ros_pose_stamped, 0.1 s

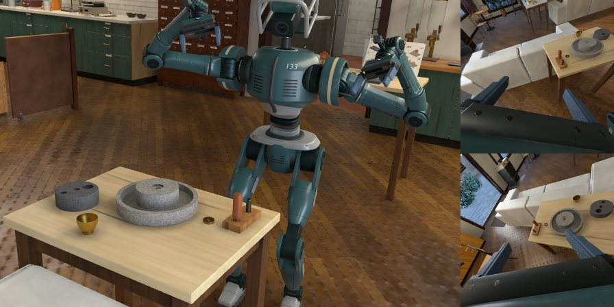R 401 -179 466, 70 45 -56, 35 -89 -28, 110. L 308 380 385, 83 -15 -53, -40 -83 -38, 110. Base. Camera 1868 587 676, -86 -37 -34, -41 91 5
right_pose: {position: {x: 0.4009, y: -0.1790, z: 0.4661}, orientation: {x: -0.878, y: -0.101, z: -0.420, w: 0.206}}
right_gripper: {position: 0.1100}
left_pose: {position: {x: 0.3081, y: 0.3800, z: 0.3852}, orientation: {x: -0.829, y: 0.280, z: -0.479, w: 0.069}}
left_gripper: {position: 0.1100}
base: {forward: 0.0000, left: 0.0000, turn_left: 0.000}

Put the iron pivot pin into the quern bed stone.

right_pose: {position: {x: 0.4024, y: -0.1802, z: 0.4654}, orientation: {x: -0.878, y: -0.100, z: -0.419, w: 0.207}}
left_pose: {position: {x: 0.3095, y: 0.3789, z: 0.3851}, orientation: {x: -0.830, y: 0.281, z: -0.478, w: 0.069}}
base: {forward: 0.0158, left: -0.0125, turn_left: 0.012}
